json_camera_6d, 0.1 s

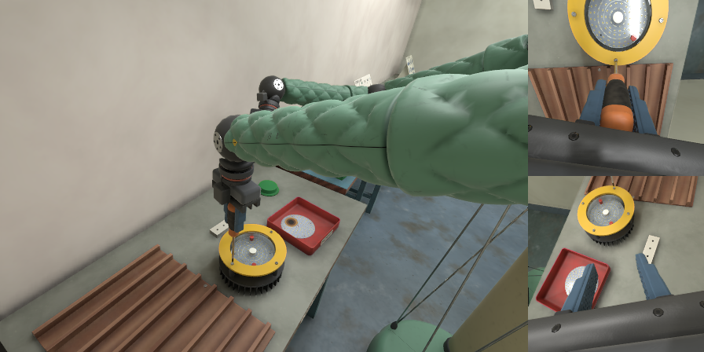R -6 -91 880, -16 96 -22, -99 -15 6, 50. L -68 105 628, -9 84 53, 65 45 -61, 27. Base. Camera 658, 9 -84 -53
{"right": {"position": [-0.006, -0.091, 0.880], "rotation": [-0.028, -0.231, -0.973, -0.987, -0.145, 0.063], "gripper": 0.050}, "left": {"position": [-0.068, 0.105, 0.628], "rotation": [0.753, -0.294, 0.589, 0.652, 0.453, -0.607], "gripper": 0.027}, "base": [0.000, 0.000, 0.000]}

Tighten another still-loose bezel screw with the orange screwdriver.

{"right": {"position": [-0.006, -0.091, 0.880], "rotation": [-0.028, -0.231, -0.972, -0.987, -0.145, 0.063], "gripper": 0.050}, "left": {"position": [-0.068, 0.105, 0.628], "rotation": [0.367, -0.471, 0.802, 0.926, 0.266, -0.267], "gripper": 0.000}, "base": [0.000, 0.000, 0.000]}
